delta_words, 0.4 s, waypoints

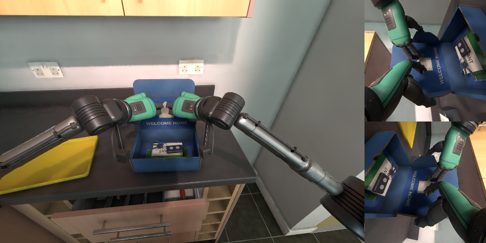R 15 288 431, 11 64 76, -95 -14 26, 79, tips 16 0 124, 23 94 126, 6 94 125, -10 40 66, -22 39 60. L -130 289 421, -26 64 72, -89 14 -44, 82, tips 14 3 124, 23 -94 126, 7 -94 125, -10 -40 66, -21 -39 60. Base. Head -6 33. Camera 463, 0 60 80, 100 -1 0

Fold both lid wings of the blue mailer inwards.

R left 3 down 2 near 3 cw 3 close 10t499504500i500495500m500495500r500500500l500500500 L right 7 down 3 away 2 tipaway 0 close 13t501499500i500514500m500511500r500500500l501500500 B500500500
